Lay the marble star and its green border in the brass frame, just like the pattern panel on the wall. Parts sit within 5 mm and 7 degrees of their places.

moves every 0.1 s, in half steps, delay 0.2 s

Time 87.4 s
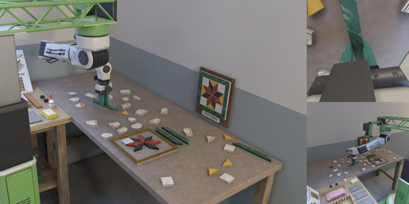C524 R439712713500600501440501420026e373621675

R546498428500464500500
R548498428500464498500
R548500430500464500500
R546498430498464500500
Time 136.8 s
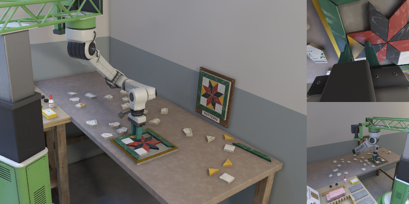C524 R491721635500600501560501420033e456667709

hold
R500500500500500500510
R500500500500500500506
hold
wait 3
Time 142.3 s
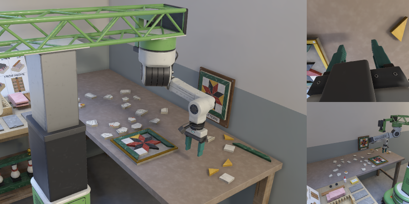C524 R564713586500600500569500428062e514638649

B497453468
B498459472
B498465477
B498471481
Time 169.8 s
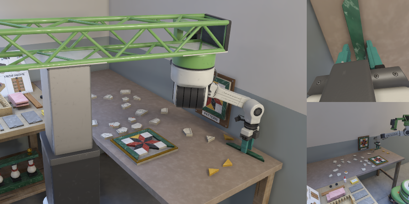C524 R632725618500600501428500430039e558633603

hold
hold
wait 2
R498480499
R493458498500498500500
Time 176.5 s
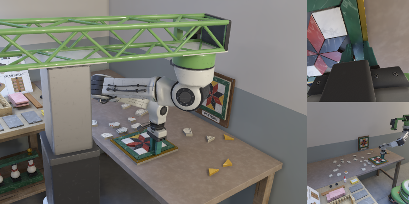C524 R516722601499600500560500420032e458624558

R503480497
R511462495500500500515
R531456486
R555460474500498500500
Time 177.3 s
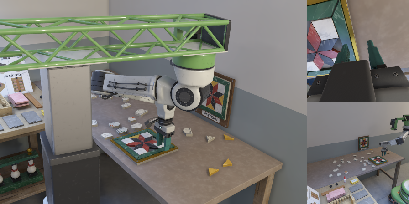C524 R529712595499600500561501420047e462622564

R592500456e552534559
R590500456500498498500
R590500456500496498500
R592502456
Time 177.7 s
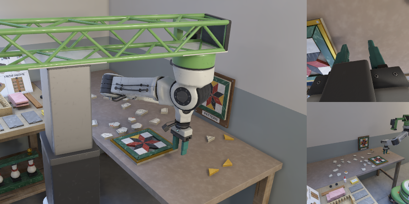C524 R549712586500600500562501421047e472629576

R592506456500498500500
R587512459
R576518464500498500500
R562524470
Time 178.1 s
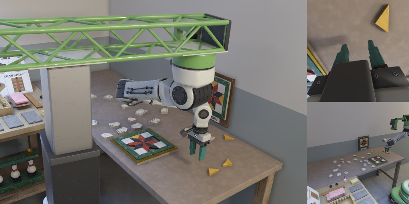C524 R568713577500600500563500423047e489640586

R542524479
R526522487
R511512495
R503504497
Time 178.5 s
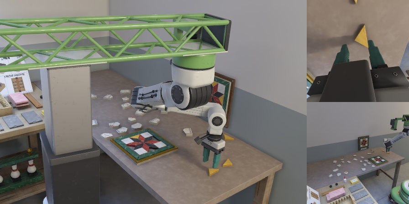C524 R580718571500600500564500423047e500648589

hold
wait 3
R498498500
hold
hold
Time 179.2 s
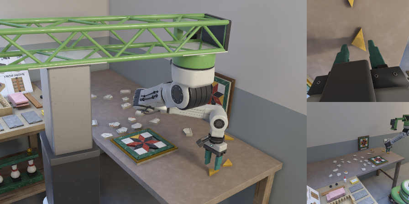C524 R580719571500600500564500423047e501648589

R500502502500498500500
R500514502500494500500
R500526500500492500500
R500526500
R500520502
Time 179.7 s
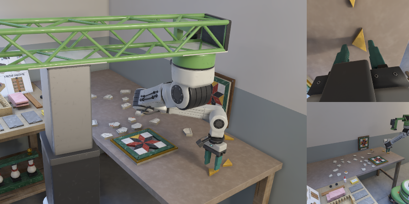C524 R580720571500600500565500424047e500649589

R499512502
R497506503500500500460
R498502500500500500460
R501502498500500500460
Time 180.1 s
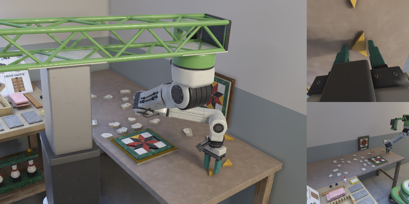C524 R580724571500600500567500426047e500651587

hold
R502500500500500500460
hold
hold
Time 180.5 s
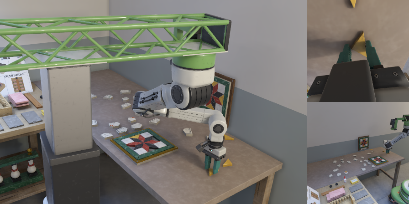C524 R580725571500600500567500426033e500651587

hold
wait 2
R498478500
R492456502
R472444513
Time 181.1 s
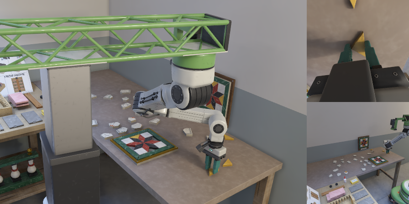C524 R580723571500600500567500426033e500651588

R451446527500502500500
R425460540500504500500
R411476547e411434465
R404490551498502500500
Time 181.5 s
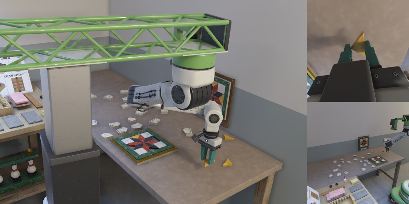C524 R570713576500600500566500425033e489641586

R400498552498504500500
R400500552500504500500
R400498552502504500500
R402500552
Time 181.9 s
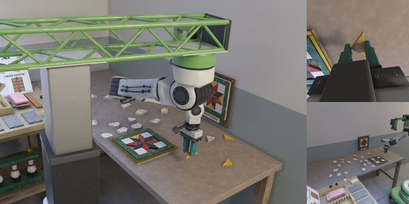C524 R550712587500600500564500423033e471629575

R402500554500504502500
R402504554
R404508551500504500500
R414514544
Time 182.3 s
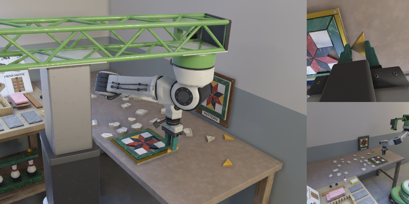C524 R529712599500600500562500421033e461621564

R429520537500502500500
R451524527
R469522516500502502500
R485512508
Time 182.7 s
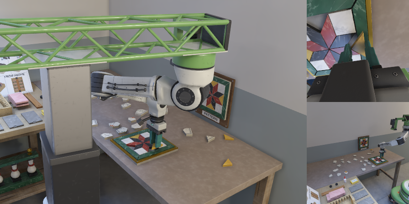C524 R513716607500600500561500421033e458621558

R495504503
hold
hold
hold
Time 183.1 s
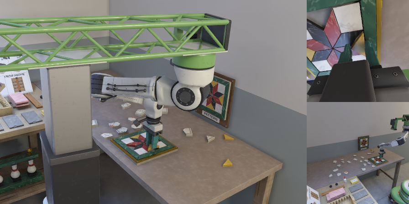C524 R511718608499600500560500420033e458622557

R502502500
R502506500498500500500
R502508500
R502508500
R500506500
R500506500
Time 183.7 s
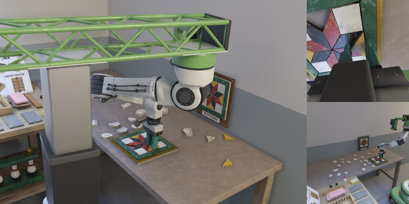C524 R512719608499600499560500420033e459623558

R500504498
R500504498
R500502500
hold
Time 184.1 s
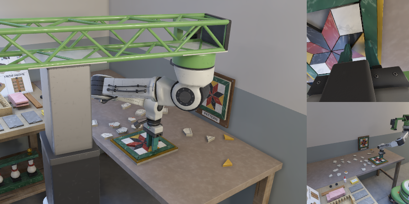C524 R512721608499600499560500420033e459624558

hold
hold
R500500500500500502510
R500500500500500500506e502490508
Re501492506
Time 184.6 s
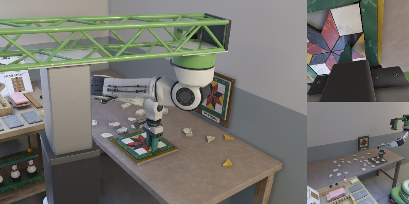C524 R512721608499600499560500420033e459624558

hold
hold
hold
R501490498
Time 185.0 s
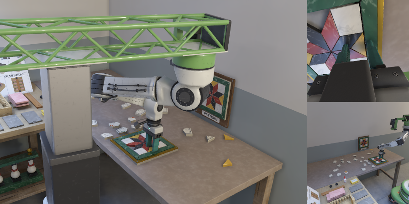C524 R512721608499600499560500420039e459623559

R505472497
R521460495500498500508
R547460490500494500500
R575468485500492500500
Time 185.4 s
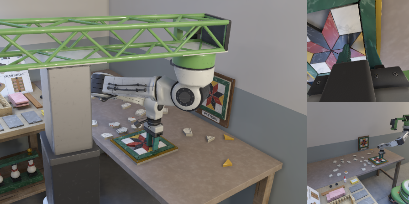C524 R513717607499600499560500420039e459620559

R592482479500490500500
R599492477500490500500
R601496476500490500500
R600498479500492500500
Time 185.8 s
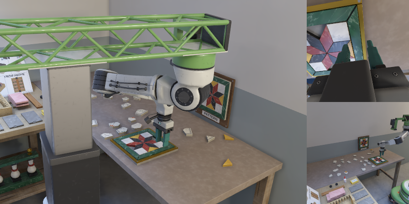C524 R529712604499600499565500424047e464622568

R602500478500492500500
R599500477500490500500e565528560
R601500476500490498500e568526557
R601498476501490498500
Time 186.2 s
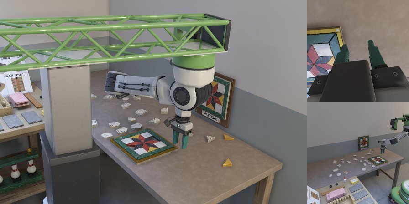C524 R548711600499600499569500428047e473627578

R599498477502492500500
R599500477500492500500
R600502479500490500500
R602504478501490498500
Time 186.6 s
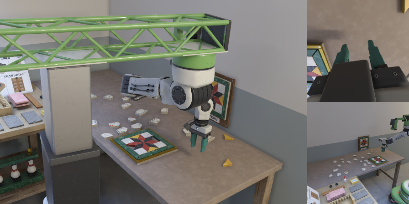C524 R569711595500600500574500433047e489633589

R599508477501490498500
R592514479500492500500e591524524
R578520482500492500500
R559524487
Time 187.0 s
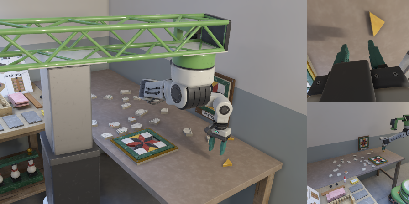C524 R593713590500600500580500439047e514641598

R539524490501496498500
R521518495
R508508498
hold
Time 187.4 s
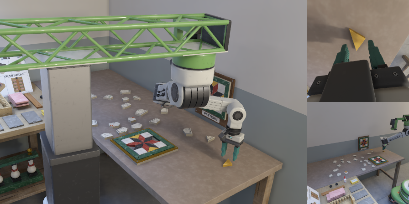C524 R604718587500600500582500443047e524645599

hold
R498514500500494500500
R497528503500490500500
R496528501500492500500
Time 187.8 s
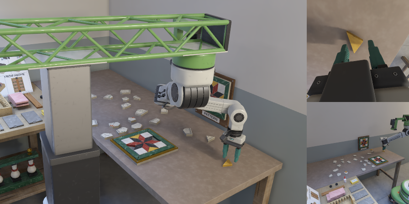C524 R605718587500600500582500443047e524646599

R496520501
R496512501
R499506502500500500460
R500502500500500500460
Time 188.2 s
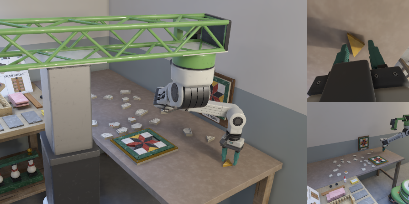C524 R604724587500600500585500447047e523649597

R503502497500500500460
hold
hold
R500498500500500500460
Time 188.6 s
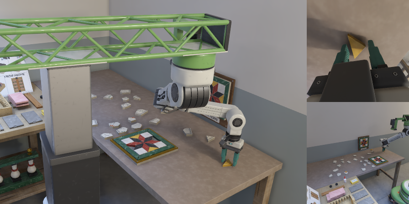C524 R604725587500600500585500447047e524649597

R500498500500500500466
hold
hold
hold
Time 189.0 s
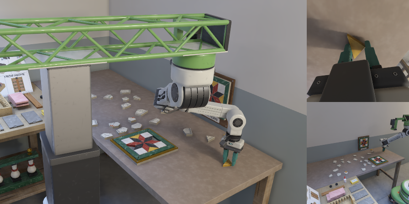C524 R604725587500600500585500447033e524649597

hold
R498480500
R494458501500496500500e492476510
R472446505500488500500
R449446509500480500500
R423458515500474500500
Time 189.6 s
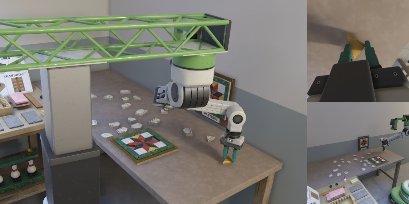C524 R603719588500600500586500449033e523647598

R406474520498472500500
R398490520498472500500e398484464
R396498520500470502500
R396500520500470502500
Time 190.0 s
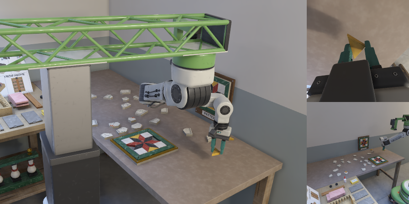C524 R586712591501600500594499466033e506643595

R396498520500470500500
R396500520500470500500
R396500520500472500500
R396500522498472500500e427478434
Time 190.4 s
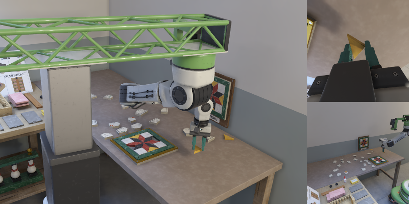C524 R561712596501600501600500490033e481640580

R396500520499470502500e434476434
R396500520500470502500e442480432
R396498520500470500500e447482431
R396498522500470500500e452482432
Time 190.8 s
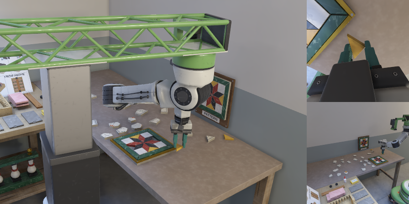C524 R542712600500600500600500509033e469636569

R396500522500470500500e461484438
R396500520500472502500
R396500520500472502500
R396504522500470500500
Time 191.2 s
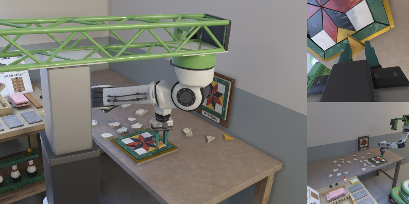C524 R517712605500600500594500533033e457632551

R400508519500470500500
R411514516500474500500
R425520515502478501500
R447522511502484501500e499508488
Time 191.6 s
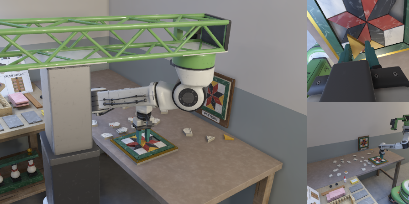C524 R498713609500600500586500550033e454632543

R468520506500490500500e501506498
R484512504500494500500e500500500
Re500500500
R500500500
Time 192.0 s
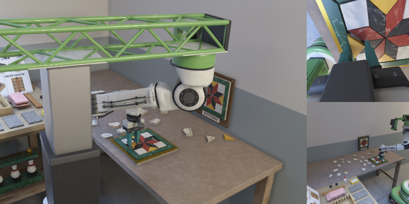C524 R488717611500600500581500559033e454633540

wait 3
R500502500
R500506500
R500508502
R500508500
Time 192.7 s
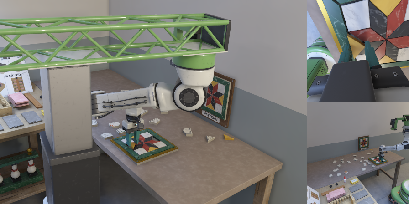C524 R487718611500600500580500560033e454633540

R500506500
R500506500
R500506500
R500506500
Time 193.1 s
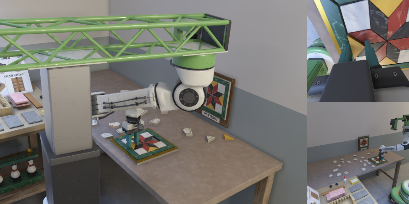C524 R488720611500600500580500560033e454635540

R500504500
hold
hold
hold
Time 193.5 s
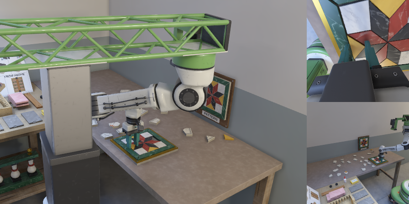C524 R488721611500600500580500560033e455635540

R500500500500500500510
R500500500500500500507
hold
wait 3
R502488500
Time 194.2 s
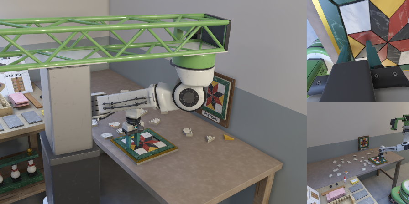C524 R488721611500600500580500560040e455635540

R506470500500502500500
R522460507500506500508
R550460518502512501500
R577470526505518503500e513484552
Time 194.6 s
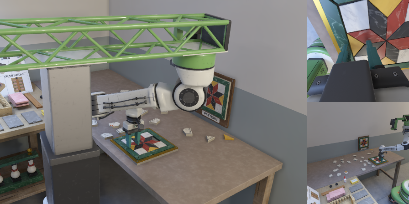C524 R488718611500600500581500559040e454634540

R592482530505520503500
R599492533505522503500
R603496534507522502500
R603498534507522502500e544506575
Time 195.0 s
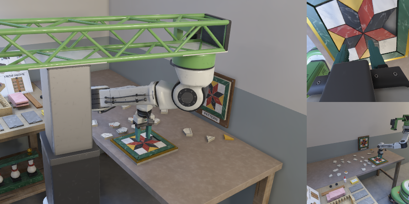C524 R502712616498600503587500550048e457631550

R602500534507522502500e548504576
R602500534507522502500e554506575
R603498534507522502500e559508572
R603498534507522502500e563506569
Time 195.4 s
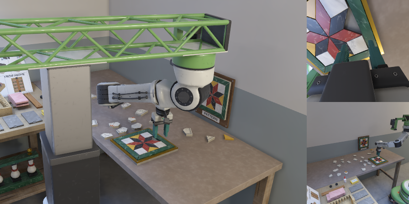C524 R527712624497600509594500533048e469633570

R602500534506522500500e566504566
R602500534508520500500e569504561
R603498534508522500500e574504557
R603498534508522500500e578502555
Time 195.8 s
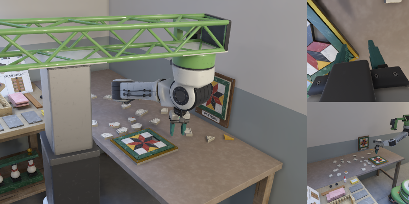C524 R546712631497599513598500519048e479634581

R603498534506522500500
R603498534506522500500
R603498534508522498500
R603498534508522498500e583500535
